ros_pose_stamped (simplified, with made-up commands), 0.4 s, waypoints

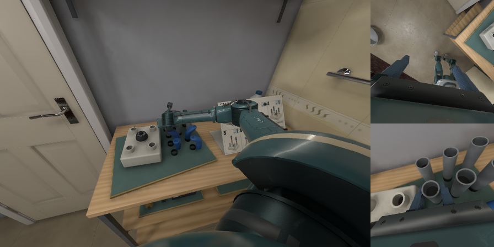R 624 -375 111, 68 -36 -64, -47 -88 0, 35. L 435 323 496, 0 0 -100, 0 -100 0, 110. Base. Head -41 36. Camera 95 -58 549, 61 -53 -58, -66 -75 0
right_pose: {position: {x: 0.6244, y: -0.3748, z: 0.1114}, orientation: {x: 0.880, y: -0.218, z: 0.409, w: 0.103}}
right_gripper: {position: 0.0351}
left_pose: {position: {x: 0.4353, y: 0.3232, z: 0.4957}, orientation: {x: -1.000, y: 0.000, z: 0.000, w: 0.000}}
left_gripper: {position: 0.1100}
base: {forward: 0.0000, left: 0.0000, turn_left: 0.000}
head: {pan: -0.716, tilt: 0.622}

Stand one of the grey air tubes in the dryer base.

right_pose: {position: {x: 0.6254, y: -0.3751, z: 0.1136}, orientation: {x: 0.880, y: -0.218, z: 0.409, w: 0.103}}
right_gripper: {position: 0.0284}
left_pose: {position: {x: 0.4354, y: 0.3232, z: 0.4957}, orientation: {x: -1.000, y: 0.000, z: 0.000, w: 0.000}}
